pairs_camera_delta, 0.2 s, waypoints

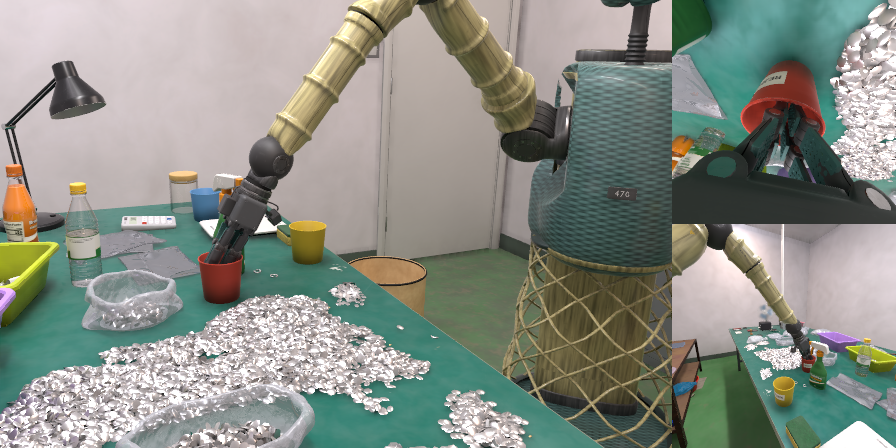R -232 76 1221, -46 88 9, 35 27 -90, 4. Camera 485, 2 -96 -27

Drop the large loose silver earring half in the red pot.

position x=+0 y=-8 z=-1 rotation rx=+0.4 ry=+0.5 rz=-1.7 grip=+2
